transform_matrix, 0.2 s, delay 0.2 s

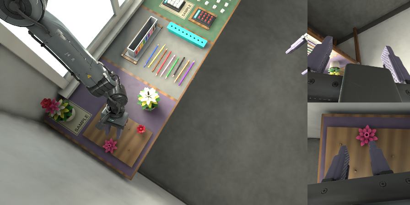R 328 -547 147, 39 -40 -83, -71 -70 0, 39. L 414 219 287, 11 -32 -94, 97 -15 17, 94. Base. Camera 481 -441 957, -24 12 -96, 44 90 1
right matrix: 0.580 -0.714 0.392 0.328 -0.593 -0.700 -0.397 -0.547 0.558 -0.002 -0.830 0.147; gripper: 0.039
left matrix: 0.200 0.973 0.114 0.414 0.934 -0.154 -0.324 0.219 -0.297 0.171 -0.939 0.287; gripper: 0.094
base: 0.000 0.000 0.000

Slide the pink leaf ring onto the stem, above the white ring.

right matrix: 0.491 -0.804 0.336 0.349 -0.663 -0.595 -0.454 -0.598 0.565 0.000 -0.825 0.093
left matrix: 0.200 0.973 0.113 0.414 0.933 -0.154 -0.324 0.219 -0.298 0.170 -0.939 0.287
